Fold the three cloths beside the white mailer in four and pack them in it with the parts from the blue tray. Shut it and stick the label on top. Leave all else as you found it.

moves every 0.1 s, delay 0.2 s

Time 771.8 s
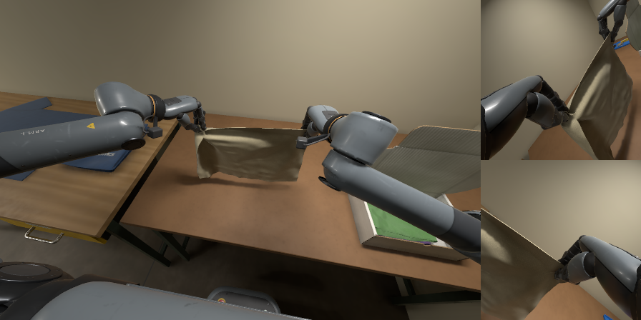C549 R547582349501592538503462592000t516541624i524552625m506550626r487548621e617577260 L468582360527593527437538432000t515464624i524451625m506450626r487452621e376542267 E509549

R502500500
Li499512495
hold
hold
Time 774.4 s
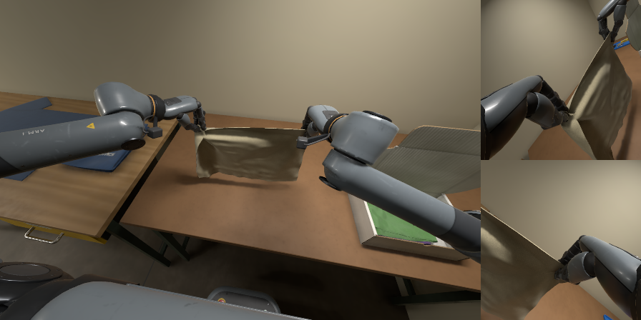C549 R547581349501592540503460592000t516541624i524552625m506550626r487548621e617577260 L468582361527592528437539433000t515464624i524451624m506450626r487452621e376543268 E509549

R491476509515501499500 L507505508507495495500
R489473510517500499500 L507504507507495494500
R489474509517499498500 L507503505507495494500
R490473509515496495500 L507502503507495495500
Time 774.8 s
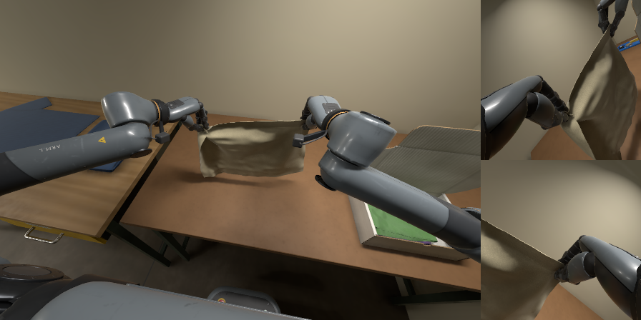C549 R544573353503584555503445584000t516541624i524552625m506550626r487548621e615578263 L470584364530588536443547432000t515464624i524451624m506451626r487452621e377559268 E509549

R491474510513493491500 L506501502507496496500
R491474510512492489500 L506500502507497496500
R491474510512492489500e503486505 L505500502506497496500
R491474510512491489500 L505500502506497496500
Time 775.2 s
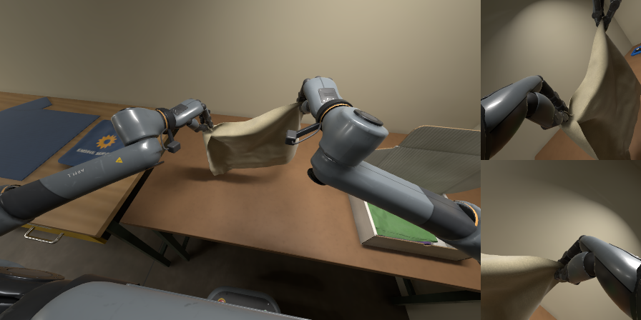C549 R540561358505570572491429570000t516541624i524552625m506550626r487548621e614576266 L473585365533582547451558434000t515464624i524451624m506451626r487452621e380576267 E509549

R491474509511491489500 L505501501506496496500
R490475506511492489500 L506501500506496495500
R489474504511492488500 L507500499506497496500
R488474503508492487500 L508500498505498497500
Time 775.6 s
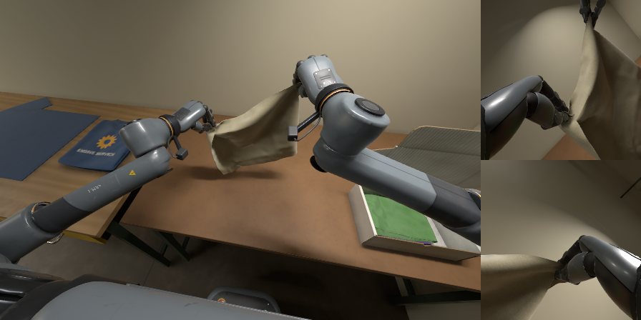C549 R536549362506556583471422555000t515541624i524551625m506550626r487548621e615571268 L475585366535575556459566437000t515464624i524451624m506451626r487452621e386590264 E509549

R487473502505493485500 L510499498503498498500
R486473501503494484500 L513498496502499498500
R485473501502495483500 L515496495502499498500
R484474500501495483500 L516495494503499498500
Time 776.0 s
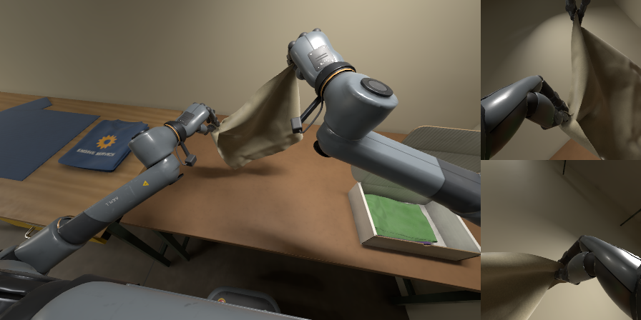C549 R529536364508545589447426541000t515541624i524551625m506550626r487548621e615561272 L480585366537570562464572441000t515464624i524451624m506451626r487452621e392599263 E509549

R483474499501495483500 L518494492503499499500
R483473498501494483500e495463507 L521493491502499499500e515512506
R483474497501494484500e494464506 L521492491502499499500e515511507
R485479496501496487500e494472505 L518493492502500499500e514510505
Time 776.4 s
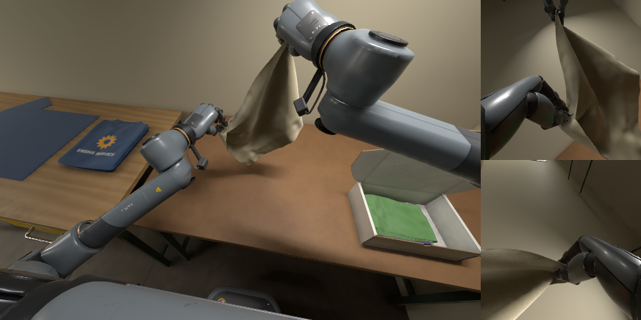C549 R522525364512540591426442535000t515541624i524551625m506550626r487548621e613546277 L488582363537566565466575443000t515464624i524451624m506451626r487452621e399605264 E509549

R489485497501497491500 L513495494502500499500e511508503
R494492498501498495500 L507498496e506504501
Le501501500
hold
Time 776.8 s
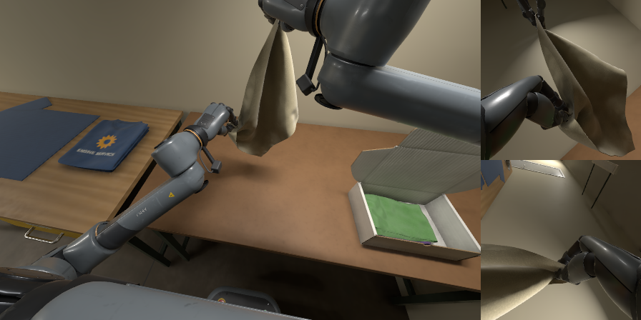C549 R518518363513537592417453531000t515541624i524551625m506550626r487548621e611537279 L494580360537564567468577444000t515464624i524451624m506451626r487452621e404608266 E509549

hold
hold
Lt503483494i499507497m500504497r500497500
Lt502498498i501493501m500490500r499486501
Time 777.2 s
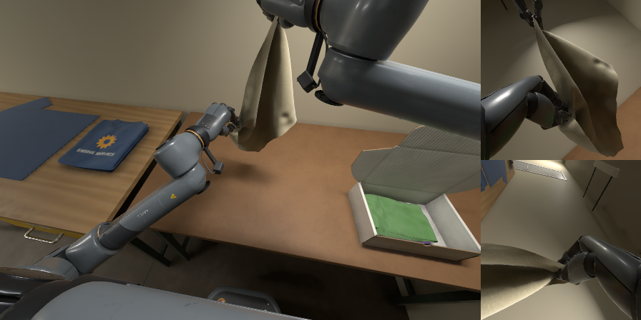C549 R518518363513537592417453531000t515541624i524551625m506550626r487548621e611537279 L494580360538564567468577444000t515464624i524451624m506451626r487452621e404608266 E509549

Lt502514500i502481501m500482500r498474502
Lt502519500i502479500m500480500r498482500
L500500500t501518501i502483500m500488499
Lt500508500i501489499m500491499r499494498
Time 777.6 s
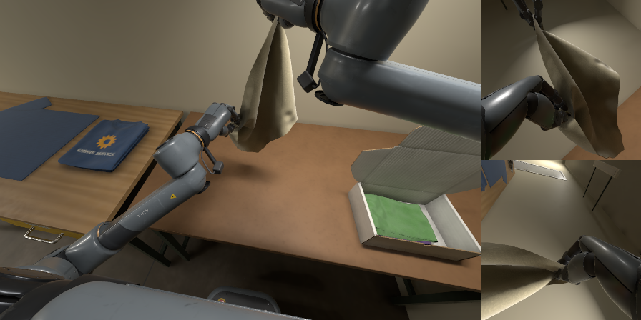C549 R518518363513537592417453531000t515541624i524551625m506550626r487548621e611537279 L494580360538564567468577444014t517469623i525439625m506438625r486433623e404608266 E509549

Li500495500
Li500498500m500496500
hold
hold
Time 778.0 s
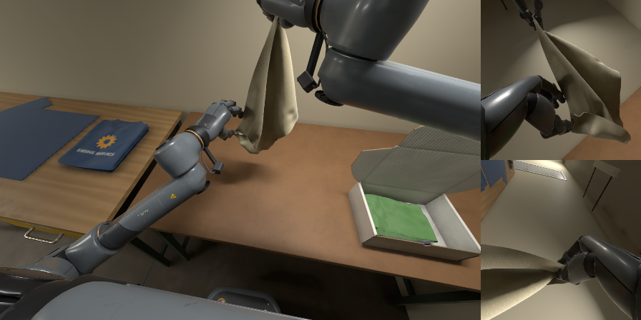C549 R518518363513537592417453531000t515541624i524551625m506550626r487548621e611537279 L494580360538564567468577444039t517481624i526425625m506426624r485425621e404608266 E509549

hold
hold
hold
hold
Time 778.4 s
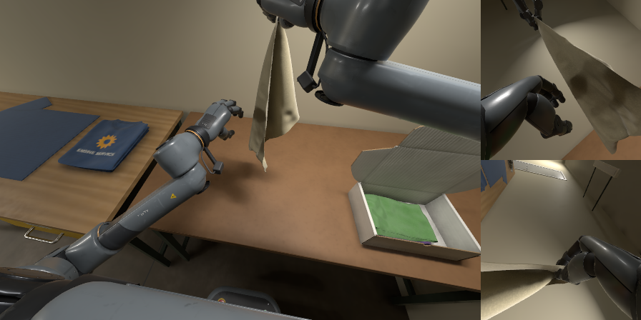C549 R518518363513537592417453531000t515541624i524551625m506550626r487548621e611537279 L494580360538564567468577444040t517482624i526425625m506425624r485425621e404608266 E509549

hold
hold
hold
hold
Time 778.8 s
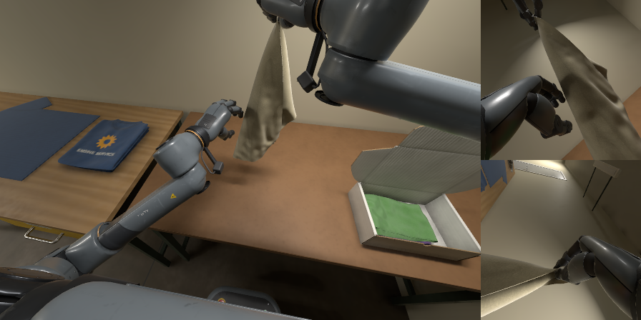C549 R518518363513537592417453531000t515541624i524551625m506550626r487548621e611537279 L494580360538564567468577444040t517482624i526425625m506425624r485425621e404608266 E509549

hold
hold
hold
hold
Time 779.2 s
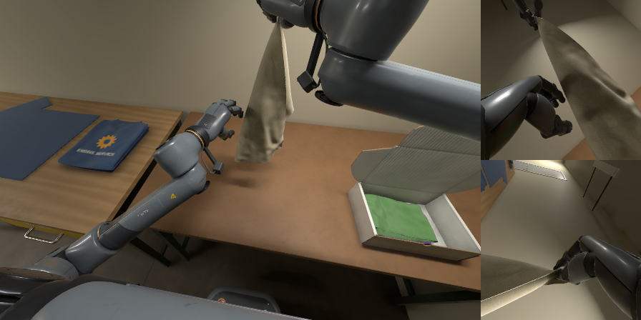C549 R518518363513537592417453531000t515541624i524551625m506550626r487548621e611537279 L494580360538564567468577444040t517482624i526425625m506425624r485425621e404608266 E509549

hold
hold
L500500500e493493504
Le485485508
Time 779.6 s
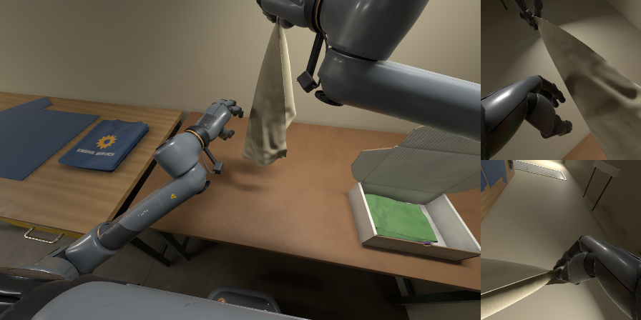C549 R518518363513537592417453531000t515541624i524551625m506550626r487548621e611537279 L494580360538564567468577444040t517482624i526425625m506425624r485425621e404608266 E509549

Le482480511
Le482478511
L498500499499499498500e486484505
L495501497499497495500e494496495
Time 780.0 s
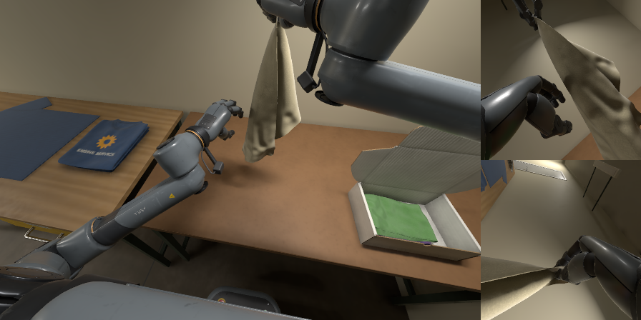C549 R518518363513537592417453531000t515541624i524551625m506550626r487548621e611537279 L494580360537564567468577444040t517482624i526425625m506425624r485425621e397600270 E509549

L492502494499495491500e503511482
L488502492499493487500e512524469
L485503491499491484500e520530461
L486504491499490483500e525530458
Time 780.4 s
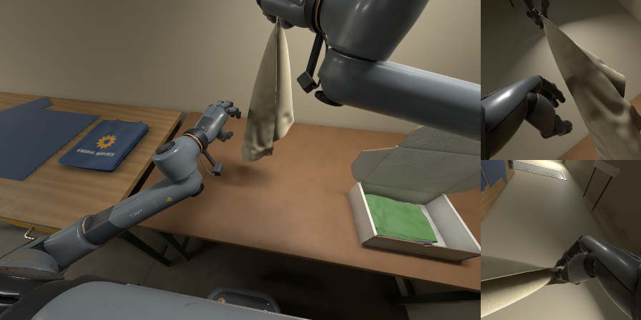C549 R518518363513537592417453531000t515541624i524551625m506550626r487548621e611537279 L491580358540561568478578442040t517482624i526425625m506425624r485425621e398604263 E509549

L487506491499490484500
L489507491499491484500
L491508490499491484500
L492508490499490484500
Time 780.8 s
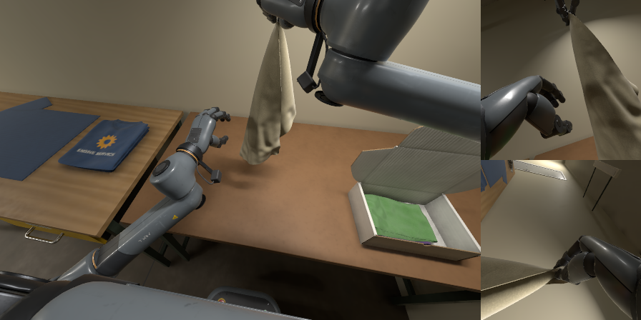C549 R518518363513537592417453531000t515541624i524551625m506550626r487548621e611537279 L485582355544552573506579440040t517482624i526425625m506425624r485425621e410615245 E509549

L495508490499491484500
L497509489498492484500e538505466
L498511489496492484500e526500472
L498514489495493484500e516497477
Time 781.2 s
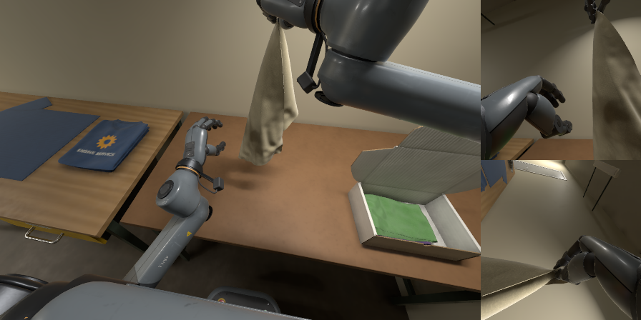C549 R518518363513537592417453531000t515541624i524551625m506550626r487548621e611537279 L482586350546542579536572441040t517482624i526425625m506425624r485425621e429620227 E509549

L498517489495494483500e510495480
L498520489495494483500e503495483
L499522489495493484500e498495487
L499523489495493484500e494495490
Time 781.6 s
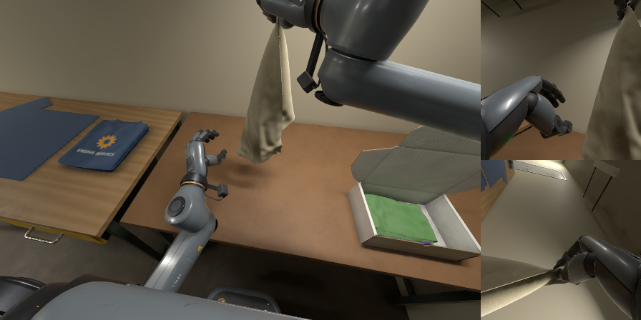C549 R518518363513537592417453531000t515541624i524551625m506550626r487548621e611537279 L482593345547536580558556441040t517482624i526425625m506425624r485425621e434618218 E509549

L499522490495494485500e492495493
L499517493496496488500e493497496
L499511496497498493500e495498499
L500505498499499497500
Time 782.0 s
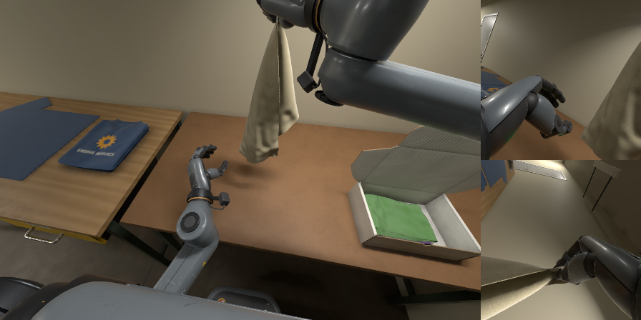C549 R518518363513537592417453531000t515541624i524551625m506550626r487548621e611537279 L481602341547531582573538443040t517482624i526425625m506425624r485424621e431617215 E509549

hold
hold
hold
hold
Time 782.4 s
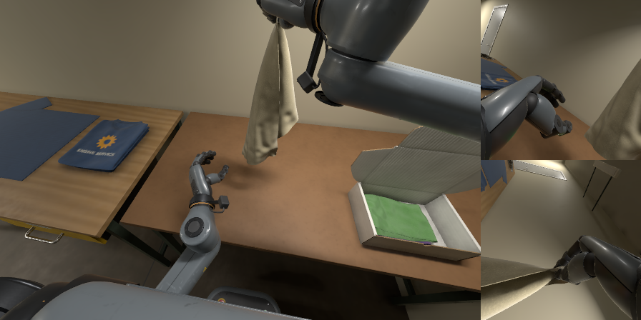C549 R518518363513537592417453531000t515541624i524551625m506550626r487548621e611537279 L481603340547531583575535444040t517482624i526425625m506425624r485425621e430617214 E509549

hold
hold
hold
hold
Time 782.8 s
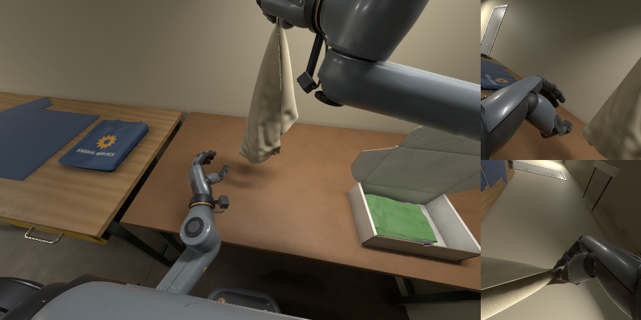C549 R518518363513537592417453531000t515541624i524551625m506550626r487548621e611537279 L481603340548531582575535444040t517482624i526425625m506425624r485425621e430617214 E509549

hold
hold
hold
hold
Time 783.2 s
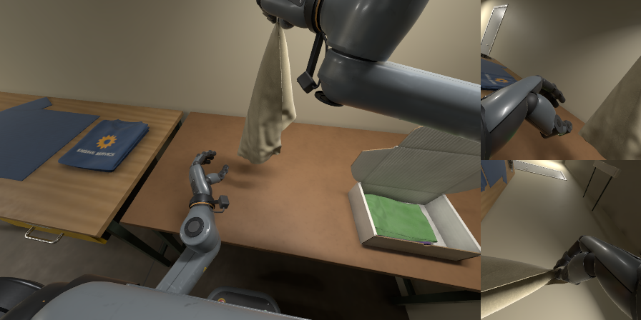C549 R518518363513537592417453531000t515541624i524551625m506550626r487548621e611537279 L481603340548531582575535444040t517482624i526425625m506425624r485425621e430617214 E509549

hold
hold
hold
hold
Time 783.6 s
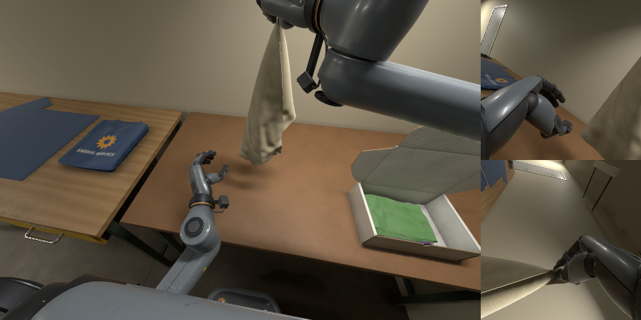C549 R518518363513537592417453531000t515541624i524551625m506550626r487548621e611537279 L481603340548531582575535444040t517482624i526425625m506425624r485425621e430617214 E509549

hold
hold
hold
hold
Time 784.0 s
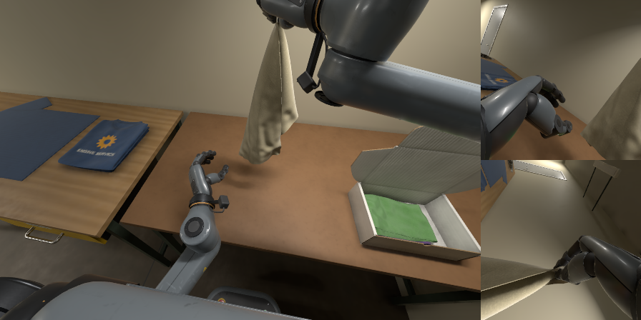C549 R518518363513537592417453531000t515541624i524551625m506550626r487548621e611537279 L481603340548531582575535444040t517482624i526425625m506425624r485425621e430617214 E509549

hold
hold
hold
hold
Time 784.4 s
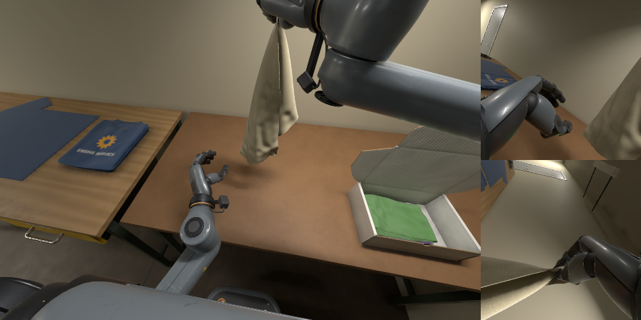C549 R518518363513537592417453531000t515541624i524551625m506550626r487548621e611537279 L481603340548531582575535444040t517482624i526425625m506425624r485425621e430617214 E509549

hold
hold
hold
hold
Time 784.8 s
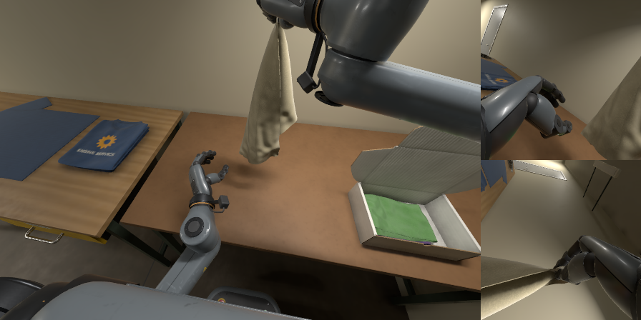C549 R518518363513537592417453531000t515541624i524551625m506550626r487548621e611537279 L481603340548531582575535444040t517482624i526425625m506425624r485424621e430617214 E509549

hold
hold
hold
hold
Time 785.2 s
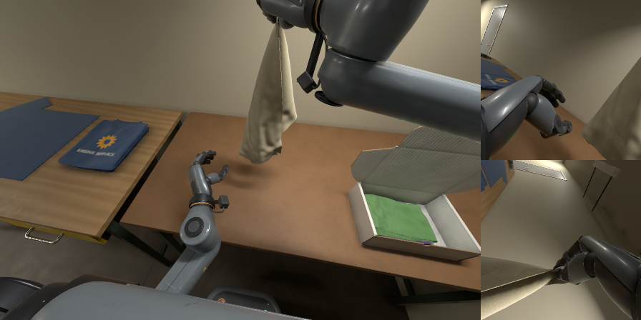C549 R518518363513537592417453531000t515541624i524551625m506550626r487548621e611537279 L481603340548531582575535444040t517482624i526425625m506425624r485425621e430617214 E509549

hold
hold
hold
hold
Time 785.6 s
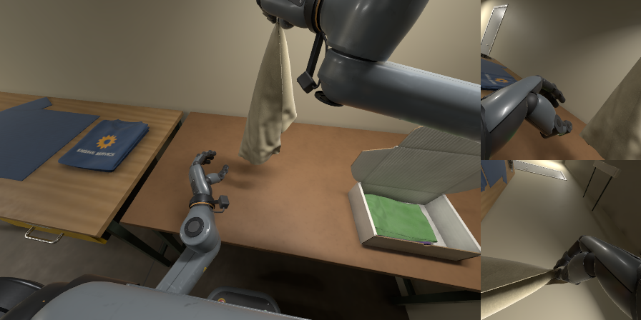C549 R518518363513537592417453531000t515541624i524551625m506550626r487548621e611537279 L481603340548531582575535444040t517482624i526425625m506425624r485425621e430617214 E509549

hold
hold
hold
hold
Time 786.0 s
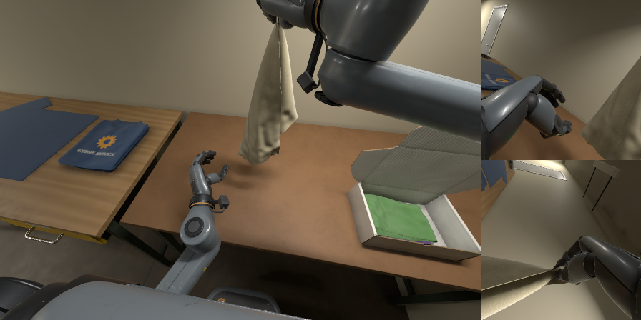C549 R518518363513537592417453531000t515541624i524551625m506550626r487548621e611537279 L481603340548531582575535444040t517482624i526425625m506425624r485425621e430617214 E509549

hold
hold
hold
hold
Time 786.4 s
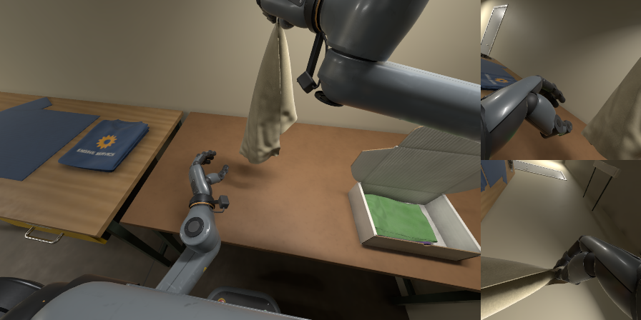C549 R518518363513537592417453531000t515541624i524551625m506550626r487548621e611537279 L481603340548531582575535444040t517482624i526425625m506425624r485425621e430617214 E509549

R499500501500501502500
R498500502500503505500
R496500503500505508500
R495501504500506510500
R494501504500506512500
